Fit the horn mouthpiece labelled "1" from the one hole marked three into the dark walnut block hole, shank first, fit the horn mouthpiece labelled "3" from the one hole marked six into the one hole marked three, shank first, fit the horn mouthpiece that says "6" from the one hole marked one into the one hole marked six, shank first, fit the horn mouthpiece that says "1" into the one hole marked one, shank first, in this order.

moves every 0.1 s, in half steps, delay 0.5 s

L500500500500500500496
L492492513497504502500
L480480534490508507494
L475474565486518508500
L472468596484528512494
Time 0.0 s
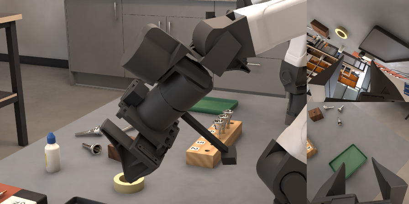C517 R534582597435571472450488586075 L491583434441568543470532410075

L473466614485534513500
L484470626485540513497
L498478629486542515500
L508484622485542518496
L520488615487542519500
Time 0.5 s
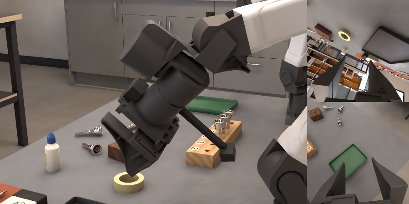C517 R534582597435571472450488586075 L491582440445569546463529412060

L531490613488540518497
L538490613493538517500
L543490616495538518497
L548488616498536518500
L554488618499538520497
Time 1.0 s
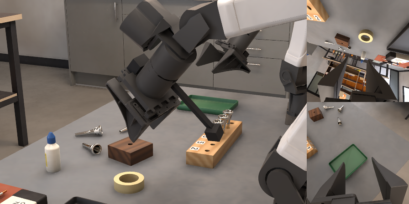C517 R534582597435571472450488586075 L493580463457571556436520426053

L571496611498538518500
L592512602497540517500
L600518593497540517500
L598516590499536520496
L589508581503530518500
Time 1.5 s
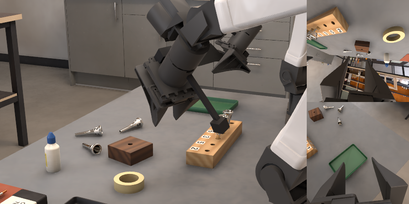C517 R534582597435571472450488586075 L505582482470572562417512446044

L580496571504528512500
L559488556505520507500
L533482540
hold
hold
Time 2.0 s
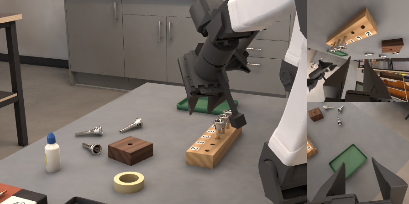C517 R534582597435571472450488586075 L524584500483572568404503473040

L494488516507496500500
L493514515507496493500
L492542513507496485500
L494556512508498484500
L499568506504500485494
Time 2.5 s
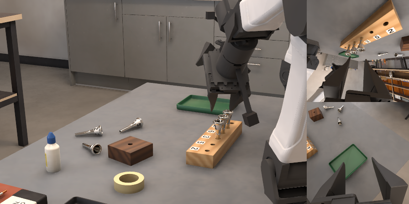C517 R534582597435571472450488586075 L534584506490572569401500485040

L505562497499500488500
L507540495499500491500
L503520498499500496500
hold
hold
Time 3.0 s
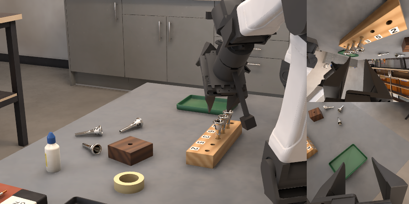C517 R534582597435571472450488586075 L533588507491570571401504484040

L502514496499498496484
hold
hold
hold
hold
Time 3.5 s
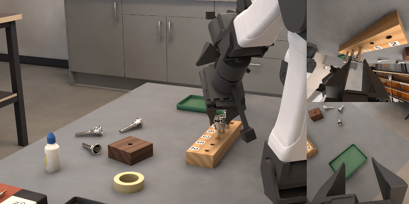C517 R534582597435571472450488586075 L533593507493571570401506484034

L502514496498498497490
hold
hold
L502484496504500499500
L503458498511500502500
L502438496518500505500
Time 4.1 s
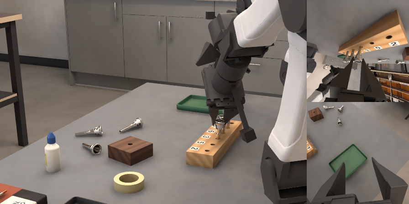C517 R534582597435571472450488586075 L533593507493571570401506484024

L501420494521500505500
L486416498
L467424501511496502500
L429438504506488498500
L390446504506478498500
L361458505507470500500
L347474505507468500500
L348490500504468499500
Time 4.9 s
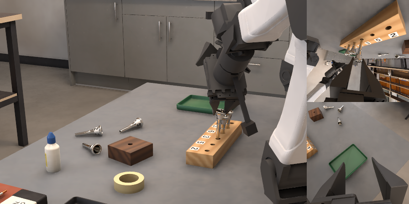C517 R534582597435571472450488586075 L533585506492566575401505484024

L351496497504468499500
L356498497506468498500
L361498498509468499500
L377498499509470499500
L395500501508474501500
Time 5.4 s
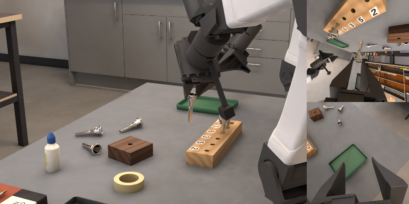C517 R534582597435571472450488586075 L515577506480563575405506469024

L426502506506482501500
L454502511503490500500
L472498512
L479492512504496502500
L483488510
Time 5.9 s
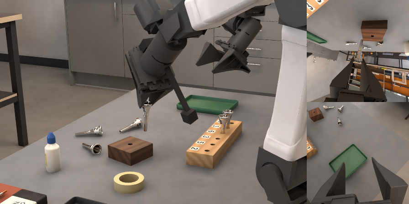C517 R534582597435571472450488586075 L491581502466565568414509449024

L483486510
L484486509
L490484500502496503500
L495486493500496503500
L497506492494496499500
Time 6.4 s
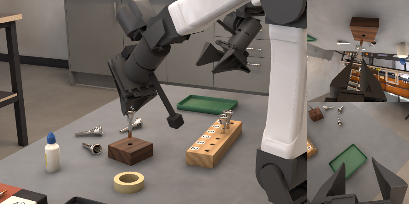C517 R534582597435571472450488586075 L484584501463566565418510444024

L497530492491496494500
L497542492489498491500
L497550492487498489500
L498546494
hold
L497514495
hold
L495510496
L491514504499500498500
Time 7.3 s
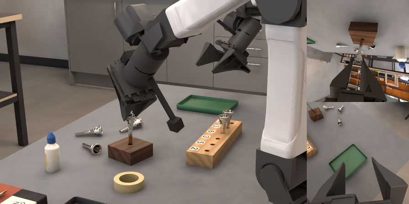C517 R534582597435571472450488586075 L484588500465570562418510443024

L488520511500500500500
L488526514499500498500
L488528514
L489520513500500500500
L488510511
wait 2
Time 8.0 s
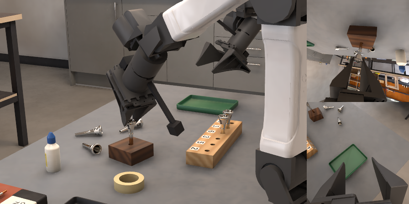C517 R534582597435571472450488586075 L484590500466571561419510443024

L490506507501500502516
hold
hold
hold
L495484503
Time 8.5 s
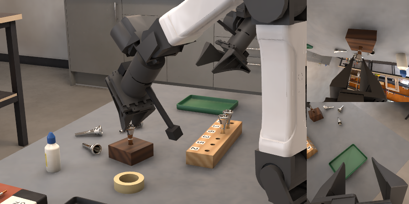C517 R534582597435571472450488586075 L483593501467572560419510443024

L503448498500500503500
L525432494498502501500
L557434491496508501500
L590442495497516502500
L622460507498524501500
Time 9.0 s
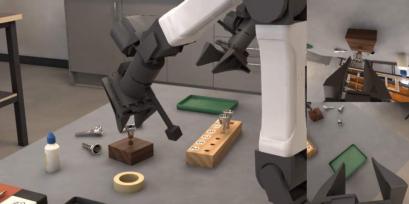C517 R534582597435571472450488586075 L483593501467572561419510443040

L640482514497528500500
L651506513493530497500
L650514519493530497500
L645508532497528502500
L635502539503526505500
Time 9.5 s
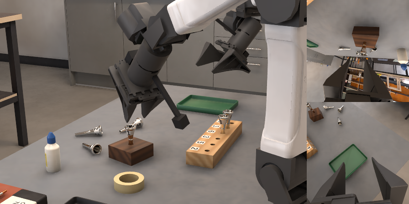C517 R534582597435571472450488586075 L489585502468572562416509446040

L625500542506522508500
L610508535505520507500
L594520522500518503500
L569524510496516501500
L541524503
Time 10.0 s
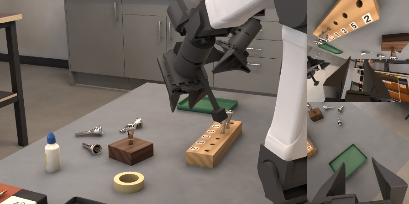C517 R534582597435571472450488586075 L516584508482572567406509466040

hold
hold
hold
L500532503498498501500
L499544508500500503500
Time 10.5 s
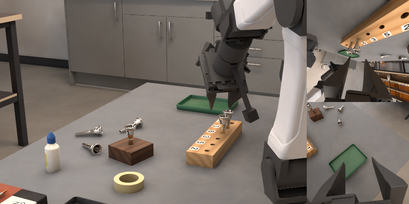C517 R534582597435571472450488586075 L536586513493572569402507482040

L495554511501500504500
L494558512502502506494
L495550506499502506500
L497538500496502505500
hold
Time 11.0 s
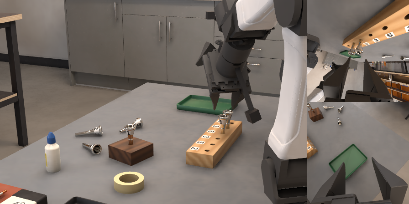C517 R534582597435571472450488586075 L537586513493572569402507483040

hold
hold
L499516496497502502484
hold
hold
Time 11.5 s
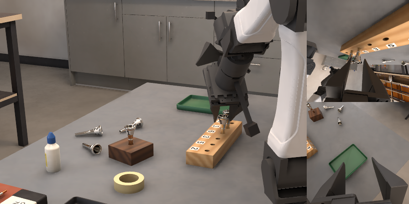C517 R534582597435571472450488586075 L536594514493572569402506484034

hold
hold
L499516496497502502490
hold
hold
L499488498504502502500
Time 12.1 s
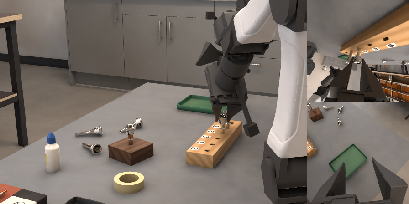C517 R534582597435571472450488586075 L536594514493572569402506484024

L499462498510500503500
L499440496515500504500
L500424490518502505500
L498430472517508507500
L497454453510514510500
L492484440503516510500
L488514430494516509500
L489540439485510503500
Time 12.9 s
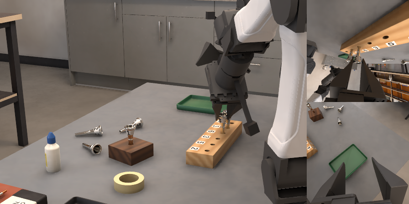C517 R534582597435571472450488586075 L536591514493571570402506484024

L494548457483506500500
L500540476486504498500
hold
hold
hold
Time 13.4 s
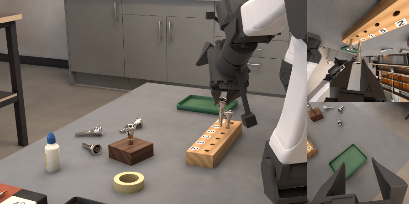C517 R534582597435571472450488586075 L534583508492564576401502488024

L496506501498498501500
L488496511503496505500
L488498514
L489506513500496503500
L491514511497498502500
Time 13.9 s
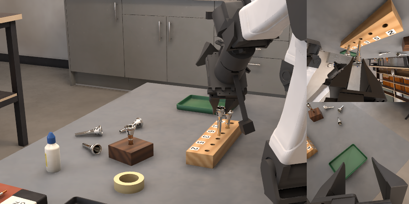C517 R534582597435571472450488586075 L533586505492568573401501489024

L491520509496498501500
L493516507496498501500
hold
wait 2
L494506512500498500500
L496516515499500498500
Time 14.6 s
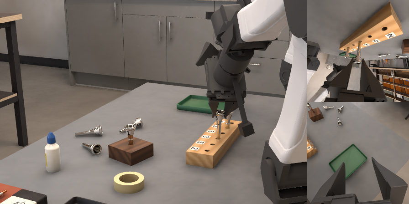C517 R534582597435571472450488586075 L533588505492570571401501488024

L495524518496500498500
L493528517496500498500
L493520515
hold
hold
L494502512503500500516
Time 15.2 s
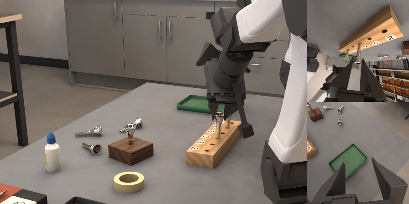C517 R534582597435571472450488586075 L533590506492571570401501488024

hold
hold
hold
L496494508
L496466505502496499500
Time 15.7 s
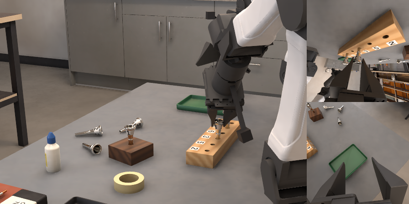C517 R534582597435571472450488586075 L533594506493573568401502488024

L499438506502492499500
L507432527502488496500
L515436553504484495500
L523450581511480495500
L532474597513480494500
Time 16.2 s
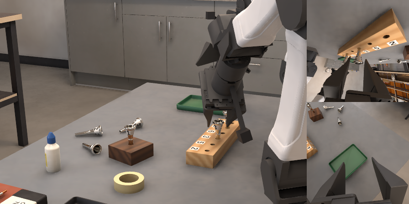C517 R534582597435571472450488586075 L533594507493573568401502488040

L536504585505488494500
L533512567502496496500
L523504547503500498500
L513492535
hold
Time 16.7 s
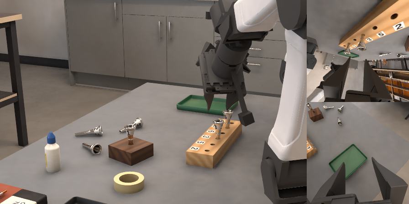C517 R534582597435571472450488586075 L534584513491570571401503485040

hold
hold
hold
L499516513502498499500
L497540507500500500500
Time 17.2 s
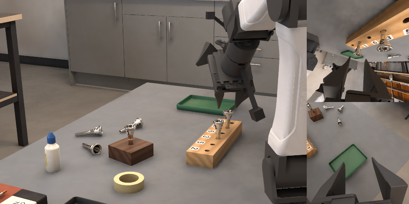C517 R534582597435571472450488586075 L540588521492572569402506483040

L501550509500502500500
L505556507500506500494
L506554498496506498500
L507542495494504499500
L505528497
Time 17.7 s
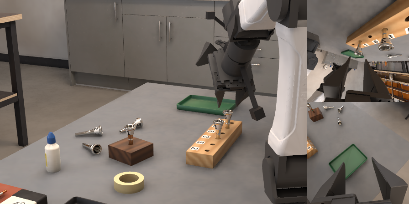C517 R534582597435571472450488586075 L540587522493571570402506483040

hold
hold
L504520495497504500484
hold
hold
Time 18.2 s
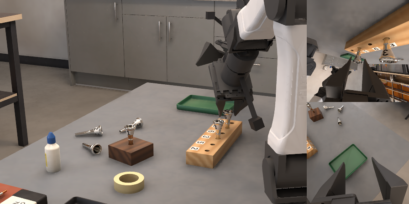C517 R534582597435571472450488586075 L540594522493572569402506484034

hold
hold
L504520495497504500490
hold
hold
L500488497503502500500
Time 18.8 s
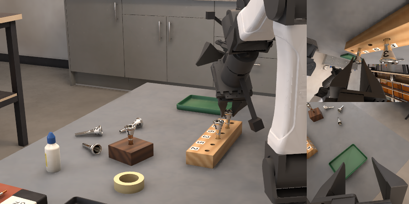C517 R534582597435571472450488586075 L540594522493572569401506484024

L496458498510500500500
L497434495516500501500
L499418491520500503500
L497424475517504503500
L492450457510508503500
L486482442
L480512433
L484534446491504501500
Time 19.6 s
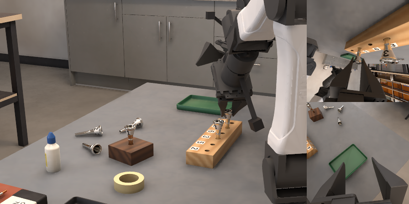C517 R534582597435571472450488586075 L540593522493571570402506484024

L491538470490504500500
L499530488
L500518497
L499516498497502500500
hold
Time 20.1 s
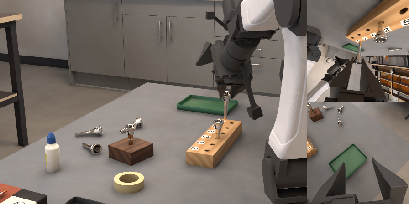C517 R534582597435571472450488586075 L538582518492564577401506485024

hold
L497514495496498501500
L493512493491496501500
L493514493
L494514495
hold
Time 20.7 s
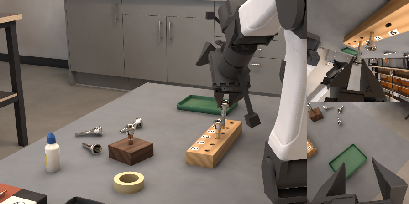C517 R534582597435571472450488586075 L537585515493566574401505485024

L494506499496498501500
hold
L494502502
hold
L496504505
L497506507499500498500
L497510507497500500500
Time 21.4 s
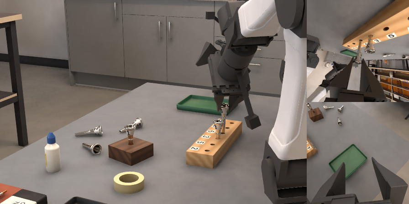C517 R534582597435571472450488586075 L536587514492568572401505485024

L498514504496500498500
L498516504494500499500
L498518504
L495522511496498501500
L493524515
L492524516
L492522516497498500500
hold
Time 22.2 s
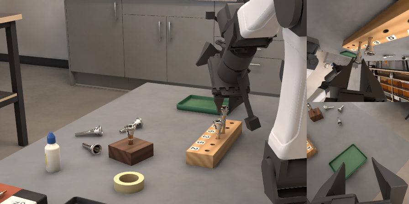C517 R534582597435571472450488586075 L537589514493570571401505485024

L493506515501498502500
hold
L494498512
L494498512501498502516
hold
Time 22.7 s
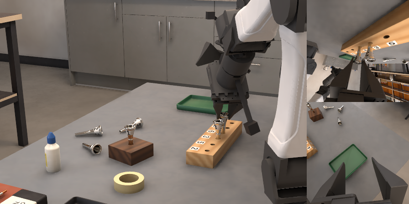C517 R534582597435571472450488586075 L536593514493572569401505484024

hold
hold
L494490509
L498460504503500500500
L499428498503502500500
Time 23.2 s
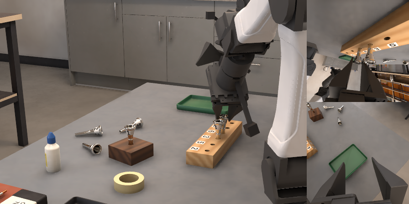C517 R534582597435571472450488586075 L536594515493573568401505484037

L478410493504498499500
L449406490508494501500
L407430480506486501500
L374466467500478500500
L356486462500474500500
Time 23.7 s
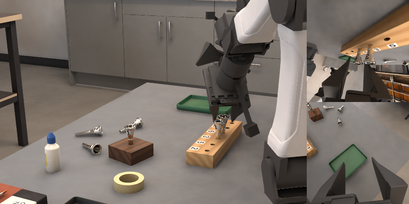C517 R534582597435571472450488586075 L536594514493573568401505484040

L350490464503472500500
L348492473504474502500
L350498479507474503500
L355502482508478504500
L362506482509480506500
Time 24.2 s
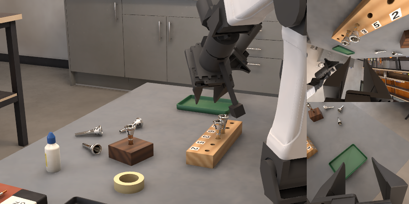C517 R534582597435571472450488586075 L523582513486570570403505475040

L384506482508482504500
L408504484505484504500
L438498495504490502500
L463492504
hold
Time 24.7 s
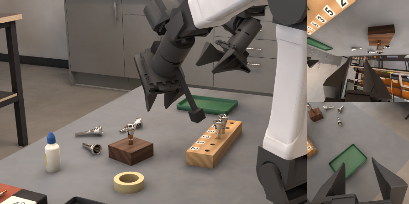C517 R534582597435571472450488586075 L497584505472571565411505455040

hold
L494518509503502500500
L500542507500502497500
L500554507
L502564506500502497494
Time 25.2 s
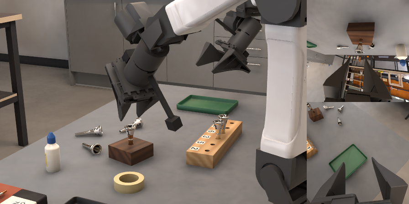C517 R534582597435571472450488586075 L484586500466571562416505447040

L508560497498502494500
L509546496498502494500
L506528498499502496500
hold
hold
L504518499499502496484
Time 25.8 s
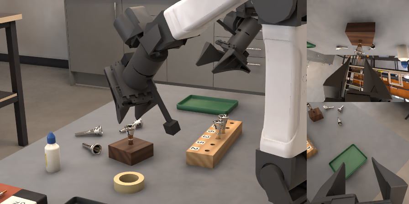C517 R534582597435571472450488586075 L483590501465570562416506447034

hold
hold
hold
hold
L506518498499502496490
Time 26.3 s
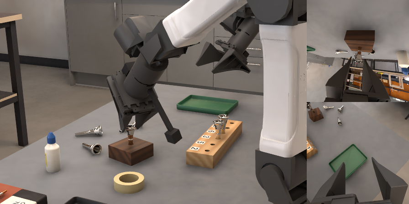C517 R534582597435571472450488586075 L484593500466571562415506447030

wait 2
L503484498504500502500
L500452497507500507500
L502430496513500511500
L504408495515500514500
L505380497514498512500
L509368499
L534376513508502504500
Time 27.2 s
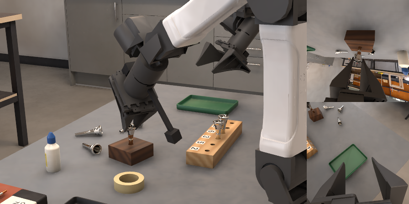C517 R534582597435571472450488586075 L484593500466571562415506447024

L565392525507506503500
L610436530503514498500
L645482532496520491500
L653502536493522490500
L649512537494520492500
